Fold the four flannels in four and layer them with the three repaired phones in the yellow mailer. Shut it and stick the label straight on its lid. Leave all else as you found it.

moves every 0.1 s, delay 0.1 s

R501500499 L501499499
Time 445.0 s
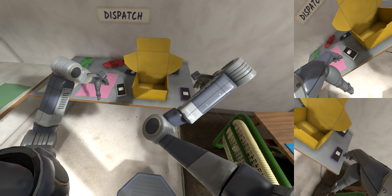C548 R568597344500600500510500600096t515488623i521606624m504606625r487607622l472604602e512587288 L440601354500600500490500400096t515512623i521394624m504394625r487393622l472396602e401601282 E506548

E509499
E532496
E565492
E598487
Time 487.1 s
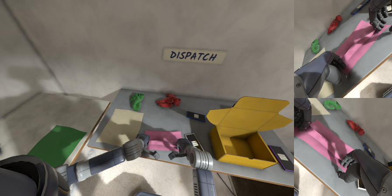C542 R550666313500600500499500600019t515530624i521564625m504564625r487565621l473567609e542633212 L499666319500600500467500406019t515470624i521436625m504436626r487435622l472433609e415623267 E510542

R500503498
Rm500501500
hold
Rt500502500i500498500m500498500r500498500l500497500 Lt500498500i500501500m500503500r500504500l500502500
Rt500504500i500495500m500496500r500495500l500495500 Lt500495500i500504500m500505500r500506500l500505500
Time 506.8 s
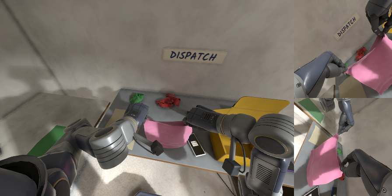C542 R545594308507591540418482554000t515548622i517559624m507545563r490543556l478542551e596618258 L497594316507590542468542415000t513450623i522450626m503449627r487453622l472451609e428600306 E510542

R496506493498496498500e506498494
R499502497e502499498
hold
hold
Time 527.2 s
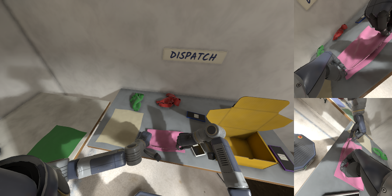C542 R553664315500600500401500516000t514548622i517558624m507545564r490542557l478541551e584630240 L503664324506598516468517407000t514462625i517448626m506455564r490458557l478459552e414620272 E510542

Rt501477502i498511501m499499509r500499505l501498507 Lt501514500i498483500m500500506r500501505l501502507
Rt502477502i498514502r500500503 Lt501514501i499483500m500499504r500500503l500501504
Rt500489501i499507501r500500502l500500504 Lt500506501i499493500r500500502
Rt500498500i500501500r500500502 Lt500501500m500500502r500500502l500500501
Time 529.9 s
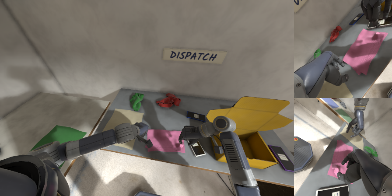C542 R556648316500600500403500525017t515525624i515569625m506543574r490540566l479539560e588627244 L496648325500600500451500413015t515474624i515431625m507456574r490460566l479461559e407609283 E510542

Rt500469499i502530499m498538547r497527550l499510538
R500499499t500471497i505525497m497560538r497556550l494541547
Ri504516497m499553520r499558531l490563531
Ri504507498m500529503r500542507l494553507
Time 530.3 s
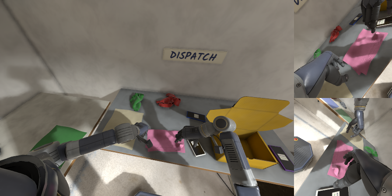C542 R556648316500600500403500525087t515492624i518602625m504587625r487575621l476559606e588627244 L496648325500600500451500413015t515474624i515431625m507456574r490460566l479461559e407609283 E510542

Rm501510499r500520498l499527494
Rr500510498l501511495
R498500500t500508501i500493500m500492500r500493499l501485504 L498498500
R494500502500499500500t500512501i500491500m500488500r500489500l500486505 L496497501
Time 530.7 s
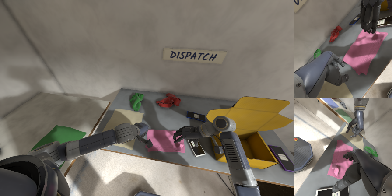C542 R556648316500600500403500525096t515488623i521602626m504605625r488606622l472602604e588627244 L496648325500600500451500413015t515474624i515431625m507456574r490460566l479461559e407609283 E510542

R489499505t500515501i500491500m500488500r500489500l500495503 L493496502
R485499507500498500500t500513500i500490499m500488500r500489500l500498501 L490494503
R482500508501498500500t500513500i500489500m500488500r500489500l500494500 L487493503
R481500509501498500500t500513500i500489500m500488500r500489500l500492501 L485492504
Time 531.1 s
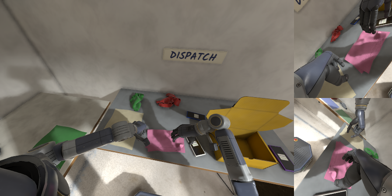C542 R551648319500600500403500522070t515505624i521589625m504590625r488590622l472589609e588627247 L492646326500600500451500413015t515474624i515431625m507456574r490460566l479461559e404607282 E510542

R481499509500497500500t500501500i500498500m500497500l500497500 L484492504
R482499509500497500500t501512500i500494500m500498500r500494500l500498500 L484493504
R483499508500497500500t500501500i500497500m500497500r500497500l500497500 L485494505
R485499507500497501500t500504500i500495500m500495500r500496500l500496500 L485494504
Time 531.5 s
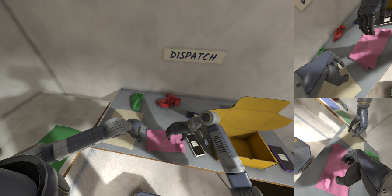C543 R542648324500600500402500518049t515517624i521580626m504582625r488580622l472582609e588624255 L485643329501600500451500413015t515474624i515431625m507456574r490460566l479461559e398603278 E510542

R487500507501498501500i500497500m500495500 L484495503
R488502506501498500500t501516497i500492499m500497499e501495509 L484496503500498500500e490491493
R488505506t500501500i500499500m500499500 L483496504500497501500
R489509506500499500500 L483496504500497500500
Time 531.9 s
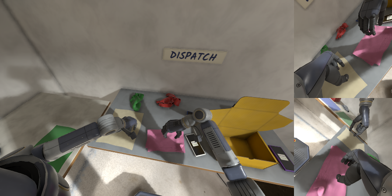C542 R537649327500600500401500515038t516523624i521574625m504577625r488578622l472579609e588623258 L478641330500600500453500412015t515474624i515431625m507456574r490460566l479461559e395600275 E510542

R490512505500498500500 L483496504500497500500
R491513504 L483496503
R493514503501499500500 L484497503500498500500
R494515502500498501500 L486498502500497500500
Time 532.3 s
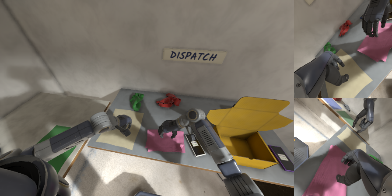C543 R532655329500600500401500513045t515517624i521577625m504577625r488577622l472579609e586622261 L471640332500600500456500410015t515474624i515431625m507456574r490460566l479461559e391598270 E510542

R496515501 L489498501500497500500
R498513501 L493498501
R499511500501500500500 L495499500
R500508499 L497500500
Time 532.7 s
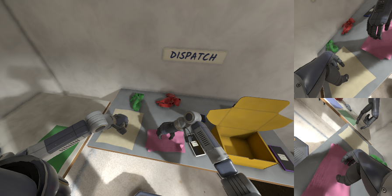C543 R530662330499600500401499511045t515517624i521577625m504577625r488577622l472579609e584623261 L466639333500600500459500409015t515474624i515431625m507456574r490460566l479461559e389597266 E510542

R500505499
hold
hold
hold
hold
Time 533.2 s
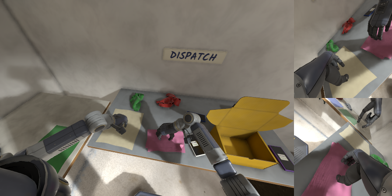C543 R530663330499600500401499511045t515517624i521577625m504577625r488577622l472579609e584624260 L466640334500600500459500409015t515474624i515431625m507456574r490460566l479461559e389596266 E510542

hold
R501499498
hold
L501499499
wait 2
R500503499
R501506499
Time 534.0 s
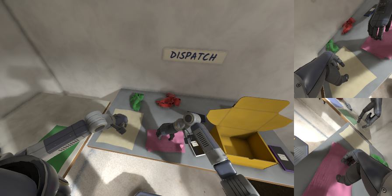C543 R531663330499600500401499511045t515517624i521577625m504577625r488577622l472579609e584624260 L466640334500600500459500409015t515474624i515431625m507456574r490460566l479461559e389596267 E510542

R501508499
R500507499
R500504499
hold
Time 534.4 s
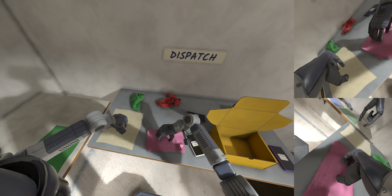C543 R530666330499600500401499511045t515517624i521577625m504577625r488577622l472579609e583624259 L466640334500600500459500409015t515474624i515431625m507456574r490460566l479461559e389596267 E510542

hold
Rt500505500i500495500m500495500r500495500l500495500
hold
Ri500495500m500495500r500494500l500495500
Rt500505500i500494500m500495500r500494500l500495500
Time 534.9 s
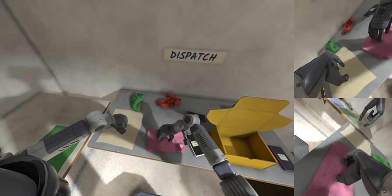C542 R531666330500600500401500511040t515519624i521573626m504574625r488574622l472576609e583624260 L466640334500600500459500409015t515474624i515431625m507456574r490460566l479461559e389596267 E510542

Ri500494500m500495500r500494500l500495500
Rt500505500i500494500m500495500r500494500l500495500
Rt500505500i500494500m500495500r500494500l500495500
Rt500505500i500494500m500495500r500494500l501495500
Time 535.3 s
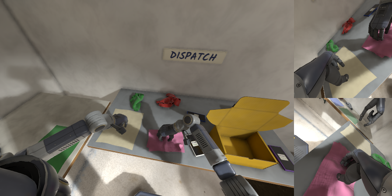C542 R531666330500600500401500511029t515523625i521567626m504568625r488566622l472569609e583624260 L466640334500600500459500409015t515474624i515431625m507456574r490460566l479461559e389596267 E510542

Rt500506500i500494500m500495500r500494500l501495500
Rt500506500i500493500m500495500r500494500l500495500
Rt500507500i500493500m500495500r500494500l500495500
Rt500507499i500493499m500495500r500494500l500495500
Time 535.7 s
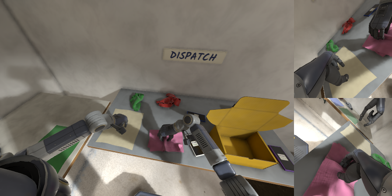C542 R531666330500600500401500511019t515527625i521561626m504562625r488560622l473564609e583624260 L466640334500600500459500409015t515474624i515431625m507456574r490460566l479461559e389596267 E510542

Rt500507499i500493499m500495500r500494500l500495500
Rt500507500i500493500m500495500r500494499l500495500
Rm500495500r500494499l500495500
Rt500501500i500493499m500495500r500495500l500495500
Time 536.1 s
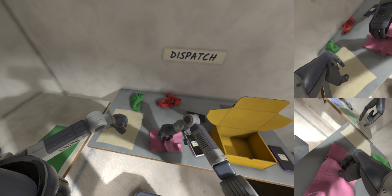C542 R531666330500600500401500511007t515532625i521554626m504556626r488551622l472557609e583624260 L466640334500600500459500409015t515474624i515431625m507456574r490460566l479461559e389596267 E510542

Rt500501499i500493498m500494500l500495500
Rm500494500r500498500l500494500
Ri500497499m500494499
Rt501509498i500498499m500500499
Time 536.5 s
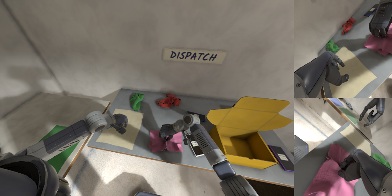C542 R531666330500600500401500511002t515532625i521548625m504550626r488547622l472552609e583624260 L466640334500600500459500409015t515474624i515431625m507456574r490460566l479461559e389596267 E510542

Rt501514496i500496498m500500498
Rt501516496i499495498m500500499
hold
hold
Rm500498499
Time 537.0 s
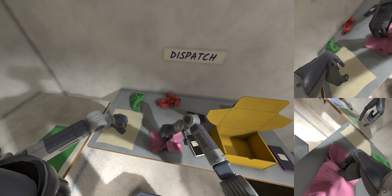C542 R531666330500600500401500511000t515534625i520548625m504550625r488547622l472549609e583624260 L466640334500600500459500409015t515474624i515431625m507456574r490460566l479461559e389596267 E510542

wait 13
R500498499
R500494499
R500489499
R500485499
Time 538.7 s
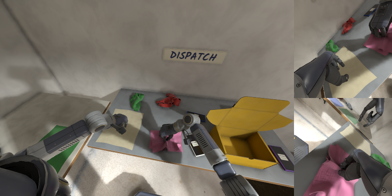C543 R531664330500600500401500511000t515534625i520548625m504550625r488547622l472549609e584624260 L466640334500600499459500409015t515474624i515431625m507456574r490460566l479461559e389596267 E510542

R500482499
R500480499
R500480499
R500480499
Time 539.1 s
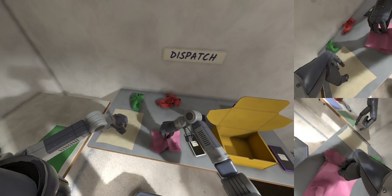C543 R530657330499600500401499511000t515534625i520548625m504550625r488547622l472549609e584623261 L466639334500600500459500409015t515474624i515431625m507456574r490460566l479461559e389596267 E510542

R500481499e506493508
R500481499
R500480499
R500480499
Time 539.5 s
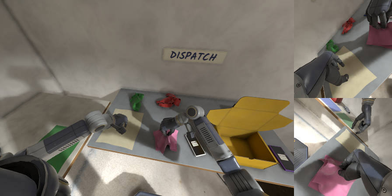C543 R530648330499600500401499511000t515534625i520548625m504550625r488547622l472549609e587620264 L466639334500600500459500409015t515474624i515431625m507456574r490460566l479461559e389596267 E510542

R500481499
R500481499
R500480499
R500480499
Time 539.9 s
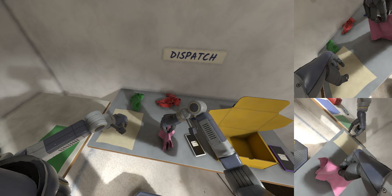C543 R530639330499600500401499511000t515534625i520548625m504550625r488547622l472549609e588617267 L466639334500600500459500409015t515474624i515431625m507456574r490460566l479461559e389596267 E510542

R499481499
R499481499
R500482499
R501484499
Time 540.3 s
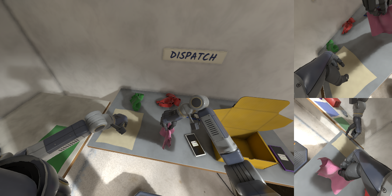C543 R530631330499600500401499511000t515534625i520548625m504550625r488547622l472549609e589614271 L466639334500600500459500409015t515474624i515431625m507456574r490460566l479461559e389596267 E510542

R501488499
R500491499
hold
hold
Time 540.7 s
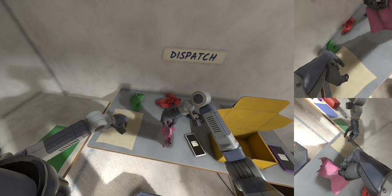C543 R530627330499600500401499511000t515534625i520548625m504550625r488547622l472549609e589613272 L466639334500600500459500409015t515474624i515431625m507456574r490460566l479461559e389596267 E510542

hold
hold
hold
hold
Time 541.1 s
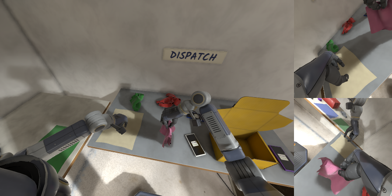C543 R530627330499600500401499511000t515534625i520548625m504550625r488547622l472549609e589613273 L466639334500600500459500409015t515474624i515431625m507456574r490460566l479461559e389596267 E510542

hold
hold
hold
R502499497500501500500
R504499494500503500500
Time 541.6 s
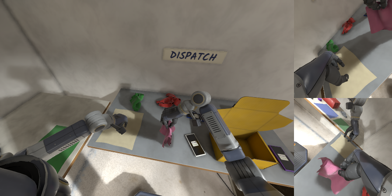C543 R530627330499600500401499511000t515534625i520548625m504550625r488547622l472549609e589613272 L466639334500600500459500409015t515474624i515431625m507456574r490460566l479461559e389596267 E510542

R506499492500504500500
R507499490500505500500
R508498489500506500500
R510499488500507500500e506506486
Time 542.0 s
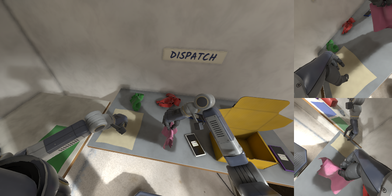C543 R532627327499600500402499518000t515534625i520548625m504550625r488547622l472549609e590615269 L466639334500600500459500409015t515474624i515431625m507456574r490460566l479461559e389596267 E510542

R511499486500508500500
R512498485500509500500
R514498484500510500500
R515499483500511500500
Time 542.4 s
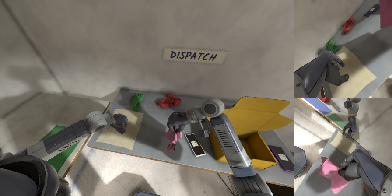C543 R538626320499600501405499533000t515534625i520548625m504550625r488547622l472549609e592620259 L466639334500600500459500409015t515474624i515431625m507456574r490460566l479461559e389596267 E510542

R517499482499511500500
R518499482499511500500
R518499482500512500500
R519499482500512499500
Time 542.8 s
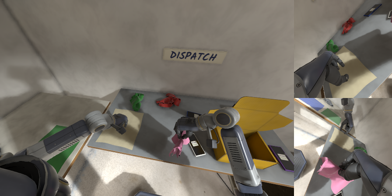C542 R546626313499600500413499549000t515534625i520548625m504550625r488547622l472549609e590625249 L466639334500600500459500409015t515474624i515431625m507456574r490460566l479461559e389596267 E510542

R520499482500512499500
R520500482500513500500
R521500483499513500500
R522500484499512500500
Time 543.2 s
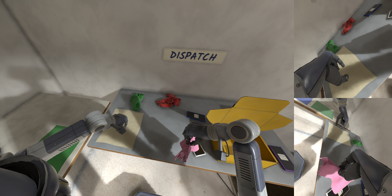C542 R555626306499600500424499565000t515534625i520548625m504550625r488547622l472549609e585630239 L466639334500600500459500409015t515474624i515431625m507456574r490460566l479461559e389596267 E510542

R523500485500512500500
R523500484500512500500
R523500484500512499500
R523501484499513499500
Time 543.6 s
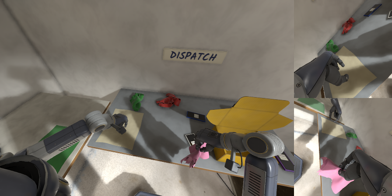C542 R564626300499600501435499576000t515534625i520548625m504550625r488547622l472549609e580632234 L466639334500600500459500409015t515474624i515431625m507456574r490460566l479461559e389596267 E510542

R524501484499513500500
R525501484500512500500
R525502485500512500500
R525503485500513500500
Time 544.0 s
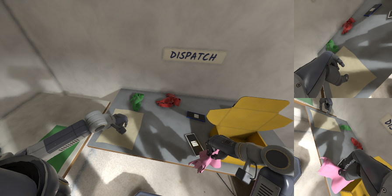C542 R574627294499600500452499588000t514534625i520548625m504550625r488547622l472549609e573634229 L466639334500600500459500409015t515474624i515431625m507456574r490460566l479461559e389596267 E510542

R526503485500513499500
R527502485499512499500
R527502487499512500500
R528503488500513500500
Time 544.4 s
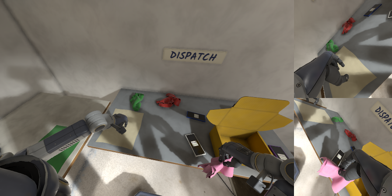C542 R586628288500600500469500595000t514534625i520548625m504550625r488547622l472549609e568635227 L466639334500600500459500409015t515474624i515431625m507456574r490460566l479461559e389596267 E510542

R528503489500513500500e500499495
R529503490500512500500
R530503491500512499500
R530503493500511499500
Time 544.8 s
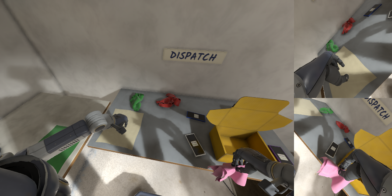C542 R599630283499600500488500599000t514534625i520548625m504550625r488547622l472549609e568635225 L466640334500600500459500409015t515474624i515431625m507456574r490460566l479461559e389597267 E510542

R533503494500510500500
R538504494500509500500
R540505494500508500500
R539505495500507499500
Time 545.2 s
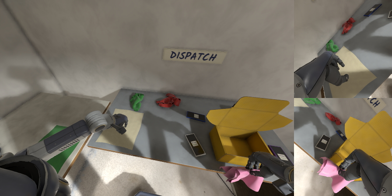C542 R616632281499600500504500600000t514534625i520548625m504550625r488547622l472549609e575634224 L466640334500600500459500409015t515474624i515431625m507456574r490460566l479461559e389597267 E510542

R534505497500507499500
R527504500500507500500
R517503506500506500500
R508503512500504499500
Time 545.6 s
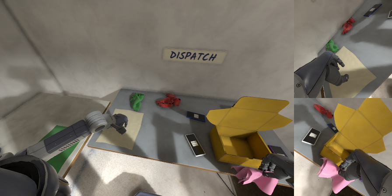C542 R628634282499600500515500599000t514534625i520548625m504550625r488547622l472549609e580632224 L466640334500600500459500409015t515474624i515431625m507456574r490460566l479461559e389597267 E510542

R505502523e510497502
R506502532e517494504
R507503536
R506504535
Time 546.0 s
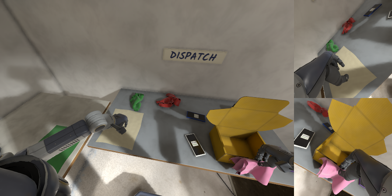C542 R631635295500600500516500599000t514534625i520548625m504550625r488547622l472549609e587630226 L466640334500600500459500409015t515474624i515431625m507456574r490460566l479461559e389597267 E510542

R505507531
R504511527
R503515524
R503518521
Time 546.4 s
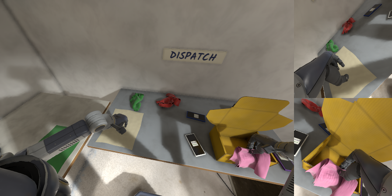C542 R633639306500600500516501599000t514534625i520548625m504550625r488547622l472549609e590628230 L466639334500600500459500409015t515474624i515431625m507456574r490460566l479461559e389596267 E510542

R503518518502500500500
R502516517
R502515514503500499500
R501514512503500499500
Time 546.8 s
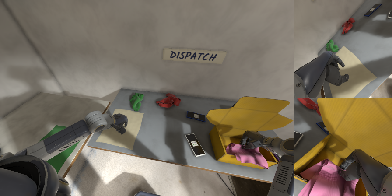C542 R634647315500600501516499599000t514534625i520548625m504550625r488547622l472549609e590628233 L466640334500600500459500409015t515474624i515431625m507456574r490460566l479461559e389596267 E510542

R501512509
R501510507502500500500
R501508506
R501506504502500499500
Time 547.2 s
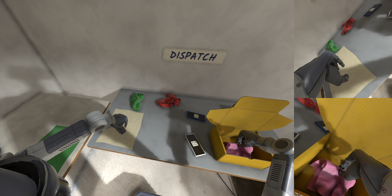C542 R635653319500600505516496599000t514534625i520548625m504550625r488547622l472549609e589628234 L466639334500600500459500409015t515474624i515431625m507456574r490460566l479461559e389596267 E510542

R500503501
hold
R500499499
hold
hold
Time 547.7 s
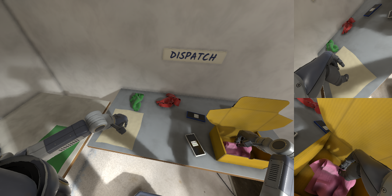C542 R635654320501600506515494599000t514534625i520548625m504550625r488547622l472549609e589629234 L466639334500600500459500409015t515474624i515431625m507456574r490460566l479461559e389596267 E510542

hold
R499499499
hold
R499499499
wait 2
R500502503502501500500
R501504507504501499500
R502506509506500499500
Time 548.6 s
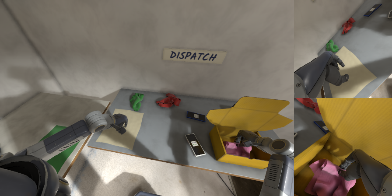C542 R635654321501600507516493598000t514534625i520548625m504550625r488547622l472549609e588629234 L466639334500600500459500409015t515474624i515431625m507456574r490460566l479461559e389596267 E510542

R503507510508500499500
R503508510508500499500
R502508510508500498500
R502508510508500498500
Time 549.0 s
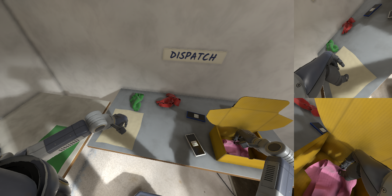C542 R636657326502599517516483597000t514534625i520548625m504550625r488547622l472549609e586630234 L466640334500600500459500409015t515474624i515431625m507456574r490460566l479461559e389596267 E510542

R502508509508500499500
R502506507507500499500
R501505505506500499500
R500503503
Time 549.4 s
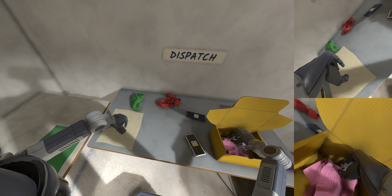C542 R637661331504596528516472595000t514534625i520548625m504550625r488547622l472549609e584631234 L466640334500600500459500409015t515474624i515431625m507456574r490460566l479461559e389596267 E510542

hold
hold
R500499499
hold
R500496497499500500500 L500499499500499499500
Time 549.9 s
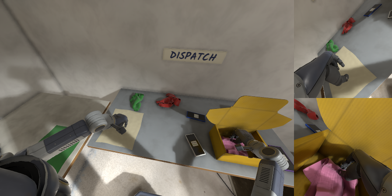C542 R638662332504595531515469594000t514534625i520548625m504550625r488547622l472549609e583631234 L466640334500600500459500409015t515474624i515431625m507456574r490460566l479461559e389596267 E510542

R499493496498500500500 L500497500499499497500
R499489494497500500500 L501496501498498495500
R499486492496500501500e507497497 L500496501497498493500
R498482491494500501500 L501495501497497491500
